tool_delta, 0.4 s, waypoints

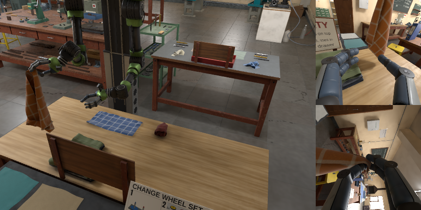R -642 545 1189, -77 -1 -63, 1 -100 0, 0, tips 0 -3 145, 12 3 148, -12 4 147. L -420 795 1275, -77 17 -61, -62 -1 78, 45, tips 0 31 145, 12 -30 146, -12 -30 147. Base. Camera 1832, 2 53 85, 100 -3 0

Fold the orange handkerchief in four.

R494503496501501500501t500528482i500475485m500477487 L502505496500499502499t500500500i500500500m500500500 B429462500
